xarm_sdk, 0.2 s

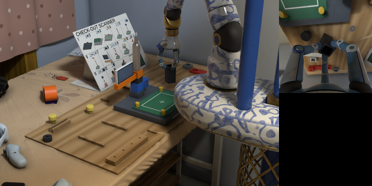R 412 -245 125, 0 0 -100, 80 -60 0, 33, tips 0 -19 144, 24 11 146, -25 11 146. Base. Camera -429 1369 829, 48 -77 -42, -85 -53 -1
arm.set_servo_cartesian([411.8, -244.6, 124.9, 179.8, -0.1, 53.2])
arm.set_gripper_position(195)
arm.move_thumb(0.0, -19.5, 144.0)
arm.move_index(23.9, 11.0, 146.1)
arm.move_middle(-24.6, 11.2, 145.9)
base.move(0.0, 0.0, 0.0)

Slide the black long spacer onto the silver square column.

arm.set_servo_cartesian([416.0, -231.7, 182.8, 179.7, -0.1, 57.8])
arm.set_gripper_position(108)
arm.move_thumb(0.0, -13.1, 141.3)
arm.move_index(6.0, 4.9, 139.1)
arm.move_middle(-6.6, 5.1, 138.8)
base.move(0.3, -0.1, 0.0)
